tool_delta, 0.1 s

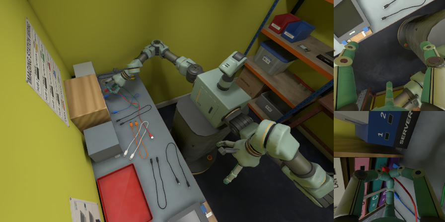R -335 822 716, -74 59 -32, 63 78 -1, 1, tips 0 -5 130, 11 2 135, -6 6 133. L 315 588 174, 0 100 0, -50 0 87, 142, tips 0 82 147, 71 -41 147, -71 -41 147. Base. Camera 1714, 7 82 56, 100 -9 0

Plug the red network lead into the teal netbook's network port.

R499500503500500501499t500503498i486496490m508493493 B500500500
